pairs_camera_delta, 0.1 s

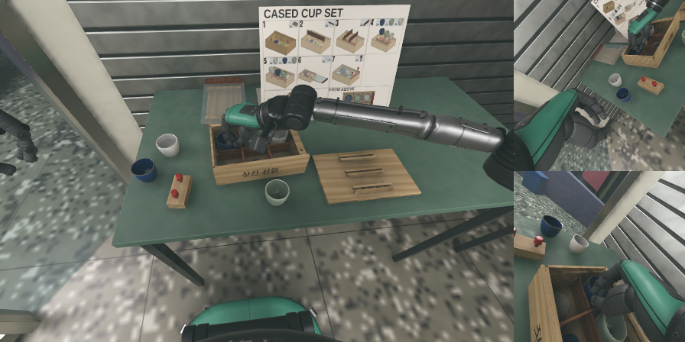R -61 -79 551, -24 44 87, -81 -58 7, 1, tips 15 38 124, 22 54 125, 6 54 126, -9 41 57, -21 38 54. L -368 -16 319, -1 59 80, -32 76 -57, 12, tips 15 -33 124, 24 -60 125, 6 -60 126, -10 -41 66, -21 -39 59. Base. Camera 1257, 2 -59 -81

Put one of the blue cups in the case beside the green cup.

R: position x=+0 y=+0 z=+0 grip=+2 thumb thumb_x=+0 thumb_y=-1 thumb_z=+0 index index_x=+0 index_y=+3 index_z=+0 middle middle_x=+0 middle_y=+1 middle_z=+0 ring ring_x=+0 ring_y=+0 ring_z=-1 little little_x=+1 little_y=+0 little_z=+0 | L: position x=+0 y=+0 z=+0 thumb thumb_x=+0 thumb_y=+0 thumb_z=+0 index index_x=+0 index_y=+1 index_z=+0 middle middle_x=+0 middle_y=+0 middle_z=+0 ring ring_x=+0 ring_y=+0 ring_z=+0 little little_x=+0 little_y=+0 little_z=+0 | base forward=+0 left=+0 turn_left=+0.0
